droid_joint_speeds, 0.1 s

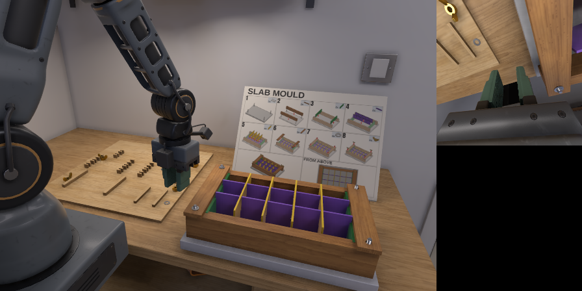R joints 25 15 135 0 30 -13, 347 -133 113, 0 0 -100, -21 -98 0, 25. Torso joints 578. Base. Camera -201 -400 463, 88 27 -39, 30 -96 1

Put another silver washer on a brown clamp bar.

[-0.11, 0.03, -0.02, 0.00, -0.02, 0.80, 0.74, 0.000, 0.000, 0.000, 0.00]
